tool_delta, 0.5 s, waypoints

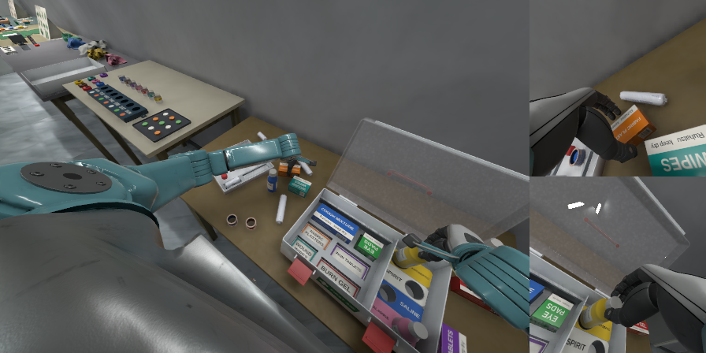R 379 424 131, 8 99 10, 78 -12 62, 20, tips 16 30 125, 22 66 125, 4 65 125. L 106 550 509, 0 100 0, -20 0 -98, 61, tips 15 -8 124, 21 -85 125, 4 -85 125. Base. Camera 592, 0 77 64, 100 0 0

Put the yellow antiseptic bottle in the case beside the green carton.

R501505516509499500485t500511497i500495499m500495498 L500500507500500500501t500500500i500500500m500500500 B500500500
